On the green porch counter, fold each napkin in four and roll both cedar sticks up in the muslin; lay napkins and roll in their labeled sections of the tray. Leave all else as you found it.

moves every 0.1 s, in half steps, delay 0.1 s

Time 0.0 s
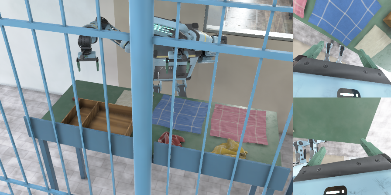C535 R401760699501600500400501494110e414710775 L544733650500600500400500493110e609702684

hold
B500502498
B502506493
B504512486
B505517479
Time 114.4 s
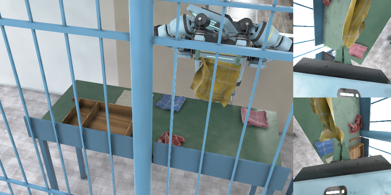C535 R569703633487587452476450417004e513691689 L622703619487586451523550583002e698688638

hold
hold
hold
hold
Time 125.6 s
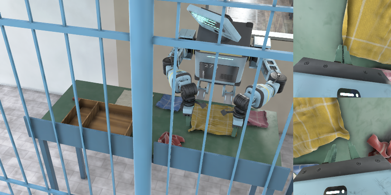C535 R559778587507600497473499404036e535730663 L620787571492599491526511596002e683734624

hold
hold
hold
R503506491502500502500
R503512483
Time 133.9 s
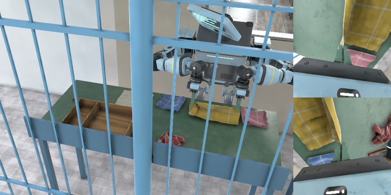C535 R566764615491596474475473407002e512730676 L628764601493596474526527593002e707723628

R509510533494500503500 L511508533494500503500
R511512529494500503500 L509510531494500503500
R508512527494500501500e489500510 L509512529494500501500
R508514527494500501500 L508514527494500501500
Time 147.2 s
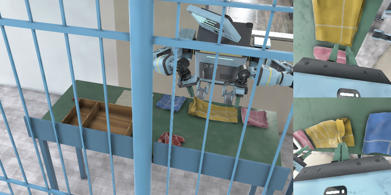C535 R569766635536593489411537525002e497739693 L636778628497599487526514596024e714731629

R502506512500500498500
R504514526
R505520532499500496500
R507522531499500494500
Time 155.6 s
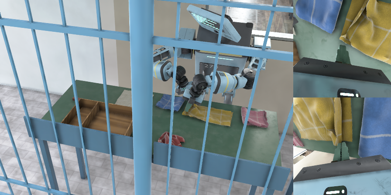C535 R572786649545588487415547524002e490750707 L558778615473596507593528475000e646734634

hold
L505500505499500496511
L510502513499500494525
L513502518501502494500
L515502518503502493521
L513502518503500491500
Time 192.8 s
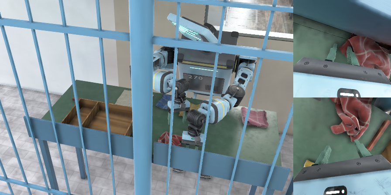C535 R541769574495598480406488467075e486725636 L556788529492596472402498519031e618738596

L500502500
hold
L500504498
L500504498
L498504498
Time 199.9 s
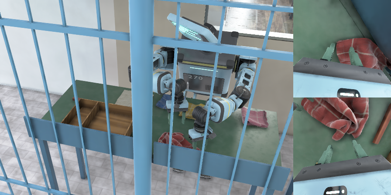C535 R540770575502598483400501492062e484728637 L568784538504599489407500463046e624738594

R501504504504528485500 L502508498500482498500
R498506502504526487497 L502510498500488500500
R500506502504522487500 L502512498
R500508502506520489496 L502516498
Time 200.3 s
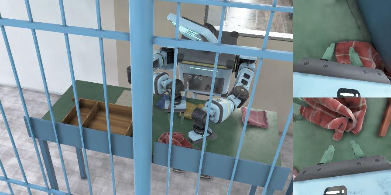C535 R540771576509598485401511512054e482730638 L568786537505599490412500452046e622739594

R500508502506518489500e496502503 L500516498
R500506500505516491500 L500514498
R500504500501510494500
hold
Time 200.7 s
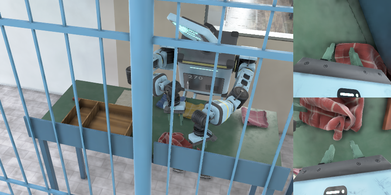C535 R540772576514598487405517526050e481731639 L568789537505599490412500453046e622740595

hold
hold
L500502500
L500504500
L500506500
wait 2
L500508500
hold
L502506500
L500506498500500498497
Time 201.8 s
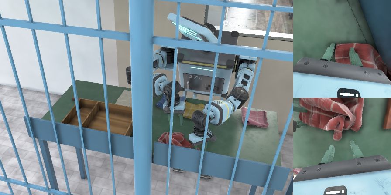C535 R540772576515598487405518526050e480732639 L568789537505599490412499453045e622740595

hold
L500508500500500498496
L500506500
L500506500502500500494
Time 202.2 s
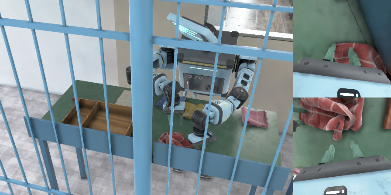C535 R540772576515598487405518526050e480732639 L568789537505599489412499453039e622740595

hold
hold
hold
L500506500500500498496
hold
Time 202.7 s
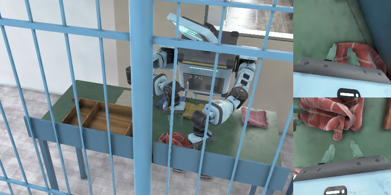C535 R540772576515598487405518526050e480732639 L568789536505599490412499453033e621740595

hold
hold
L500506498502500500496
hold
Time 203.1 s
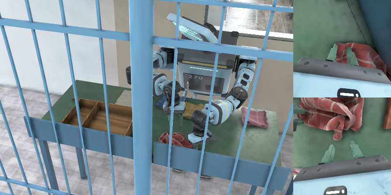C535 R540772576515598487405518526050e480732639 L568789536505599489412500453025e621740595

hold
L500506500
L500506500500500500496
hold
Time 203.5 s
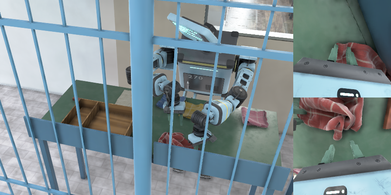C535 R540772576515598487405518526050e480732639 L568789536505599490412500453021e620740595

L500506500500500498500
hold
L500508500500500500496
L498506498
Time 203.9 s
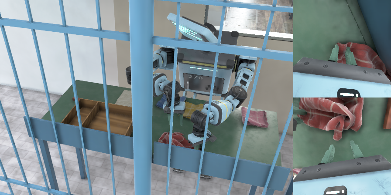C535 R540772576515598487405518526050e480732639 L568789536505599489412500452017e620740595

hold
hold
L500506500500500498496
hold
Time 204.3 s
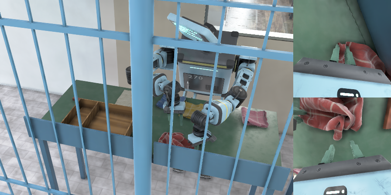C535 R540772576515598487405518526050e480732639 L567789536505599489412499452013e620740596

L500506500
hold
L498508498502500500494
L498506498502500500494
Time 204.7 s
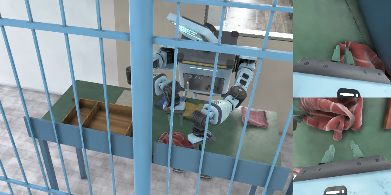C535 R540772576515598487405518526050e480732639 L567789536505599489412500452006e619739596

hold
hold
hold
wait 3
L504492501
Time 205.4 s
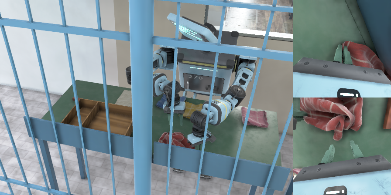C535 R540772576515598487405518526050e480732639 L567789536506599490412500452005e618739596

R502502498500500500497 L510480502
R506504497502502502500 L519472503498500502495
R508504497503504504500 L523472504499500506500
R509504493503506506500 L531476501502498514500
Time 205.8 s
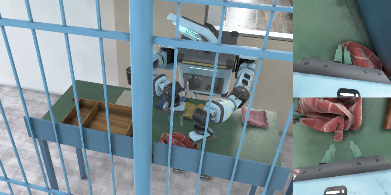C535 R541773576514598487405517527047e481732639 L570784537505599489412499452002e623739594

R511506490505508507497 L536480500503496518500
R513510490506510509500 L545484501501496520500
R515510490506510509500 L545486503501496520500
R515512490506512511500 L543488501502496516500
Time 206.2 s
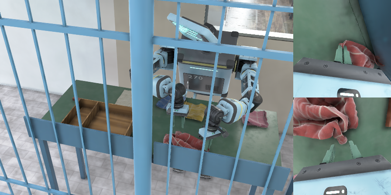C535 R543774574507599490406510533044e486731635 L578780537492599490414488450002e639742590

R514514488508512511496 L539492502502496510500
R516516487508512511500 L535496501501494508500
R515514490506510511500 L531498501501496506500
R509508494 L518498501501498504500
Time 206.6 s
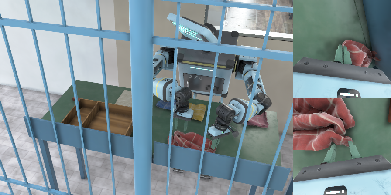C535 R547777571498600495409501542040e494731631 L586779537484598490417481447002e652746589

hold
R498502500500500500500
hold
hold
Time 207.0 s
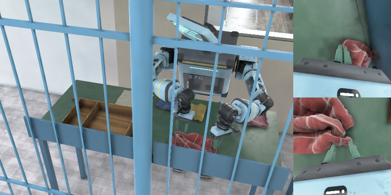C535 R547778571496600496410499543040e497730629 L588779538483598490418481447002e655747589

hold
R498500502500490500500
R495500507502480500500
R493500507502474500500
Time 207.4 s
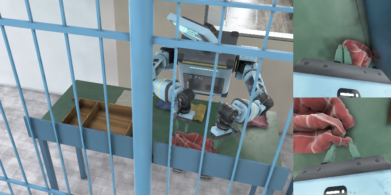C535 R547778571497600496408498538040e496731629 L588779538483598490418481447002e655747589

R493500507502470500500
R495500509502468500500
R495500509502466500500
R493500507502464500500e489494506
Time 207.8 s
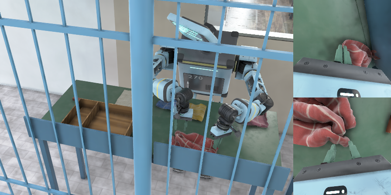C535 R546778573498600497401498517040e494731630 L588779538483598490418481447002e655747589

R493500505502462500500 Le504494499
R495500505502462502500
R497502505502462502500
R496506503502462502500
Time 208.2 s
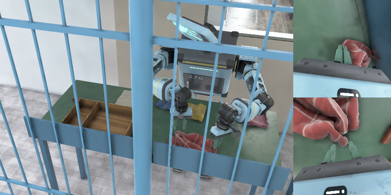C535 R545778574498600498401498488040e493730631 L588778538483598490418480447002e655746589

R494508501502464502500
R496510501502468502500
R498510500502472500500
R498510500500474500500
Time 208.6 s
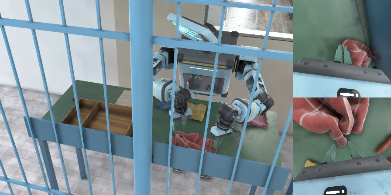C535 R544780574498600499407498463040e492731632 L588779538483598490418481447002e655746589

R498510500500476502500
R498508500500486502500
R500502500
hold
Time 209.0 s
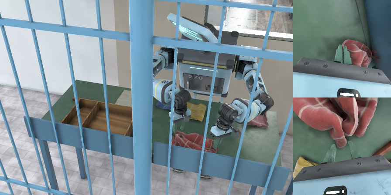C535 R543782574497600498413497451040e492732632 L588779538483598490418481447002e655746589

hold
R502512502497500505503
R503526504495500509500
R503532504497500509500
R500528502
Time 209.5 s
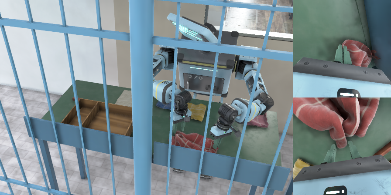C535 R544784575494600497413493451040e492733632 L588779538483598490418481447002e655746589

R500518500498500500500
hold
hold
hold
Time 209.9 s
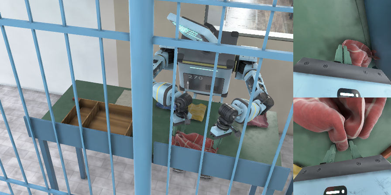C535 R544788575493600495413491451043e492735632 L588779538483598490418481447002e655746589

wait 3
R500502500
R500504500
R500504500
R500504500
R500504500
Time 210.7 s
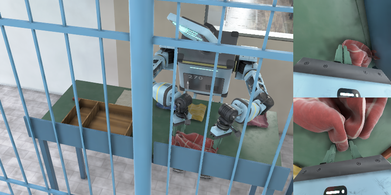C535 R544789575493600495413491451043e492735632 L588779538483598490418481447002e655746589

R500504500500500500495
R502504500
R502504502500500500492
R504504501
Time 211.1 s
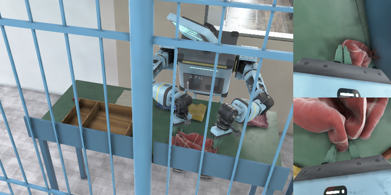C535 R544789575493600496413492451034e492736632 L588779538483598490418481447002e655746589

R502504502500500500494
R505504503
R502502502500500502497
R505502503
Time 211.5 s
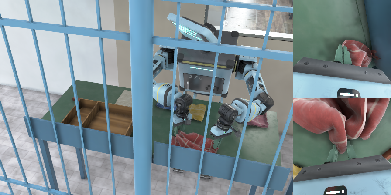C535 R545789576493600496413492451025e492736632 L588779538483598490418481447002e655746589

R504504501500500500496
R505504503
R504502501500500500496
R505504503
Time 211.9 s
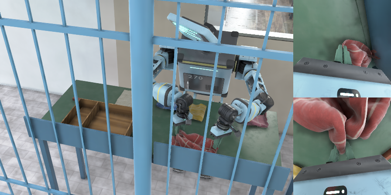C535 R545790576493600496413491451016e493736631 L588779538483598490418481447002e655746589

R504502501500500500497
R505502503
R504504501500500500494
R507504503500500500494
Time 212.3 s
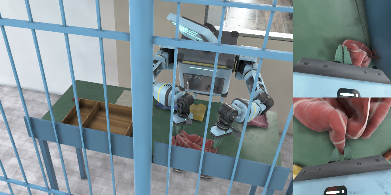C535 R546790577492600496413491451006e493736631 L588779538483598490418481447002e655746589

R504502501500500500495
hold
R504504501
hold
hold
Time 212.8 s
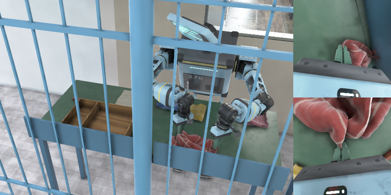C535 R547790577492600496413491451002e493736631 L588779538483598490418481447002e655746589

hold
R500482502501496496500 L501490504500496500500
R496460503503490491500 L501482508500492502500
R488446500498486490500 L502474510500488502500
R486448498493480491500 L504474512503486504500
